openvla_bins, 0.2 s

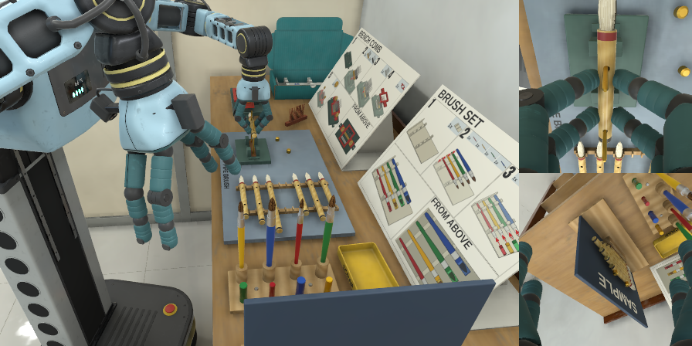R -79 26 446, 24 82 52, 46 -57 68, 112, tips 19 -66 131, 19 66 131, -19 66 131, -19 -66 131. L -18 -125 1028, -3 83 56, 99 -4 11, 7, tips 19 12 129, 19 -11 129, -19 -11 129, -19 11 129. Base. Camera 583, 2 -82 -57

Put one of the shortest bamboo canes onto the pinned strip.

128 128 128 128 128 128 255 128 128 128 128 128 128 128 128 128 128 128 128 128 141 136 128 128 128 0 128 128 128 128 128 128 128 128 128 128 128 128 128 128 128
